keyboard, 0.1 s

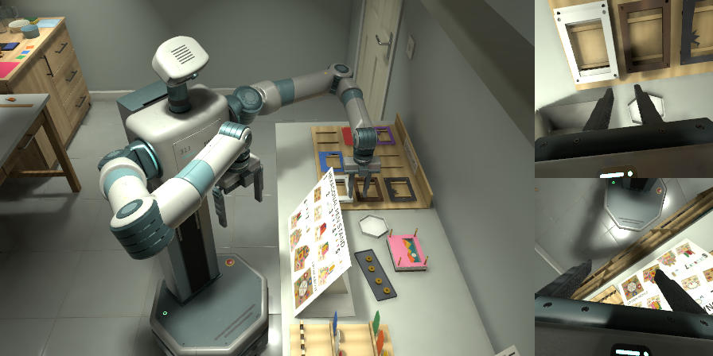R -98 891 862, 0 100 0, 71 0 71, 128. L 315 1137 1174, 1 100 0, 100 -1 1, 43. Base. Camera 1227, -2 67 75, 100 3 0

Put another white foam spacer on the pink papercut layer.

L> a12 f3 w18
